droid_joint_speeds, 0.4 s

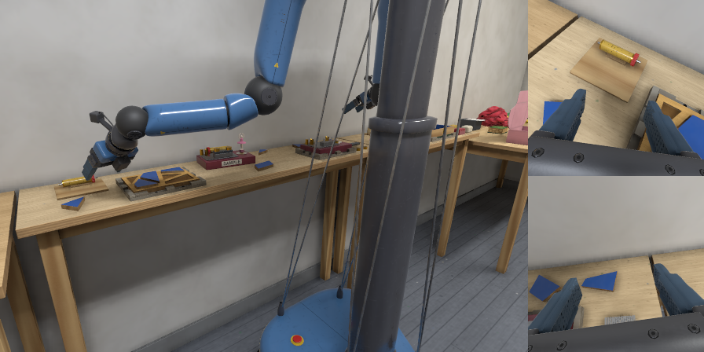R joints 60 -8 110 49 -76 116, 414 -466 171, 82 5 -57, 6 -100 0, 94. L joints 73 5 81 45 -60 114, 357 642 79, 72 26 -64, 34 -94 1, 76. Torso joints 830. Base. Camera -558 758 325, 77 -56 -31, -59 -81 0

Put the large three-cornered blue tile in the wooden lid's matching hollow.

[0.00, 0.00, -0.01, 0.00, 0.00, 0.00, 0.00, 0.04, 0.19, -0.40, -0.18, 0.57, 0.40, 0.19, 0.000, 0.000, 0.000, 0.000]
